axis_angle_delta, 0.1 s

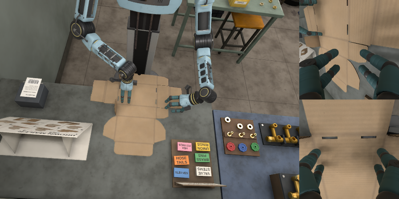R 378 -65 25, -1 0 -100, -100 0 1, 107, tips 19 -62 131, 19 62 131, -19 62 131, -19 -62 131. L 469 180 75, -1 -66 -75, 0 75 -66, 40, tips 19 28 131, 19 -28 131, -19 -27 131, -19 28 131. Base. Camera 946 -26 1062, -45 8 -89, -5 99 12

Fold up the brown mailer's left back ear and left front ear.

right position: 0.0 0.0 -1.4; rotation: 0.45 -0.83 -0.33 0.3; gripper: 10.8; thumb: 0.0 0.0 0.0; index: 0.0 0.0 0.0; middle: 0.0 0.0 0.0; ring: 0.0 0.0 0.0
left position: 1.6 0.6 -1.8; rotation: -0.98 -0.08 0.18 3.8; gripper: 4.0; thumb: 0.0 0.0 0.0; index: 0.0 0.0 0.0; middle: 0.0 0.0 0.0; ring: 0.0 0.0 0.0
base: 0.0 0.0 0.0
